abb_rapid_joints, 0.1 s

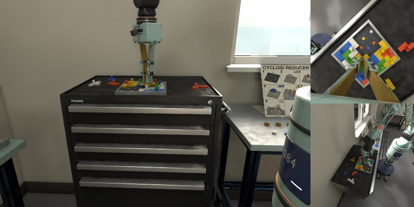R joints 45 38 111 0 32 -85, 536 -506 56, 0 0 -100, 65 -76 0, 11. Torso joints 217. Base. Camera 454 425 232, 5 -95 -31, -100 -5 0
MoveAbsJ [45.0,37.7,110.9,-0.2,31.5,-85.4], vmax, fine, tool0;
g_MoveTo 11.2;
Set_torso [217.4];
Set_base [0.0,0.0,0.0];

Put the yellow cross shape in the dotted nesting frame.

MoveAbsJ [45.0,38.2,111.2,-0.2,30.4,-85.5], vmax, fine, tool0;
g_MoveTo 0.0;
